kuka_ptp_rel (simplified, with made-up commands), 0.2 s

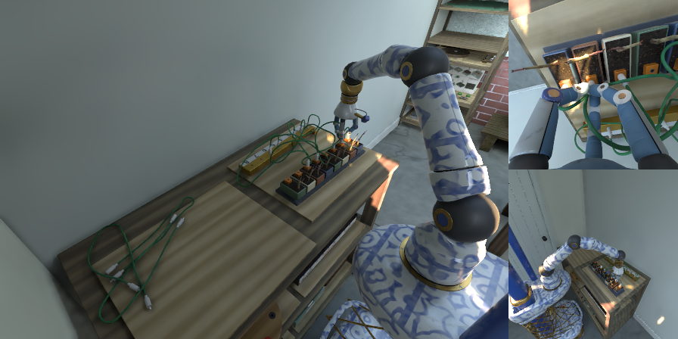R joints 35 41 -2 76 1 63 -81, 512 -323 945, 0 -1 -100, 71 70 0, 1, tips 0 -14 146, 4 -2 145, -4 5 147. Torso joints 521. Base. Camera 99 584 1537, 55 -55 -63, -72 -69 -3

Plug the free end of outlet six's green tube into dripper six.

PTP_REL {A1 0.02, A2 0.15, A3 0.01, A4 0.60, A5 -0.01, A6 -0.81, A7 -0.01}
GRIP(0.0)
SET_thumb({thumb_x 0.0, thumb_y -2.0, thumb_z 1.0})
SET_index({index_x 2.2, index_y 1.3, index_z 1.7})
SET_middle({middle_x -2.4, middle_y 1.6, middle_z 3.0})
